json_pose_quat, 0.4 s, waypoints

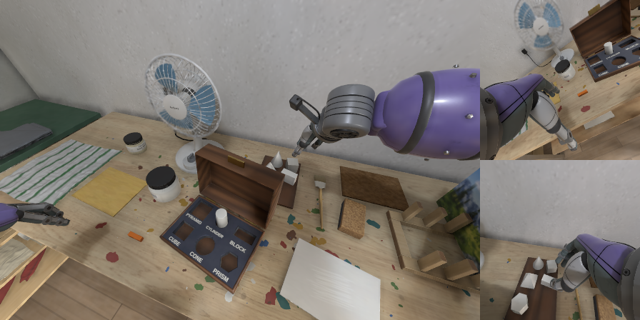R 537 -169 348, 19 28 -94, 81 -58 -1, 34, tips 15 22 124, 23 71 125, 6 71 125, -10 40 66. L 272 389 324, 0 0 -100, -96 29 0, 96, tips 15 12 123, 21 -106 124, 4 -106 125, -13 -107 122. Base. Head 0 43. Camera 142 0 671, 73 0 -68, 0 -100 0
{"right": {"position": [0.537, -0.169, 0.348], "rotation": [0.083, -0.876, -0.450, -0.150], "gripper": 0.034, "thumb": [0.015, 0.022, 0.124], "index": [0.023, 0.071, 0.125], "middle": [0.006, 0.071, 0.125], "ring": [-0.010, 0.040, 0.066]}, "left": {"position": [0.272, 0.389, 0.324], "rotation": [0.000, -0.594, 0.804, 0.000], "gripper": 0.096, "thumb": [0.015, 0.012, 0.123], "index": [0.021, -0.106, 0.124], "middle": [0.004, -0.106, 0.125], "ring": [-0.013, -0.107, 0.122]}, "base": [0.000, 0.000, 0.000], "head": [0.001, 0.753]}

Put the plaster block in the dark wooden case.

{"right": {"position": [0.571, -0.180, 0.262], "rotation": [0.082, -0.876, -0.450, -0.153], "thumb": [0.015, 0.022, 0.125], "middle": [0.006, 0.072, 0.125], "ring": [-0.010, 0.040, 0.065]}, "left": {"position": [0.272, 0.389, 0.325]}, "base": [0.000, 0.000, 0.001]}
